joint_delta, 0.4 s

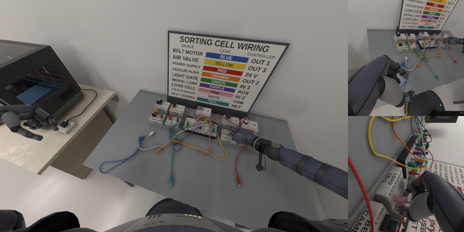R joints 8 70 -46 100 -31 -1 28, 508 -365 866, 74 -23 -63, 30 95 0, 11, tips 15 28 124, 15 66 125, 6 43 70, -10 41 62, -22 40 57. L joints 49 105 -58 101 148 -73 -15, 342 411 1156, -41 -64 -65, -91 35 22, 17, tips 15 -25 124, 15 -70 126, 6 -43 74, -10 -40 66, -21 -39 60. Torso joints 790. Base. Head 0 50. Camera 127 0 1496, 64 0 -77, 0 -100 0

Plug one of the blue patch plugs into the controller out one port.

R369623610654516442561504t500497500i500503500m500500503r500500502l501500502 L500499500499500500500500t500500500i500500500m500500500r500500500l500500500 B500500500
